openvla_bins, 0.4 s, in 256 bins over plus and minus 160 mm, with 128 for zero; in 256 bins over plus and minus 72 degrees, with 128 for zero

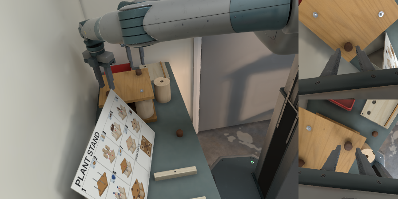R -60 -176 1099, 12 77 63, 92 -33 23, 46. L -188 -60 982, 12 77 63, 86 24 -45, 46. Base. Camera 768, -12 -77 -63

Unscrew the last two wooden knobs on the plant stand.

129 135 134 128 128 128 92 129 134 133 128 128 128 92 128 128 128
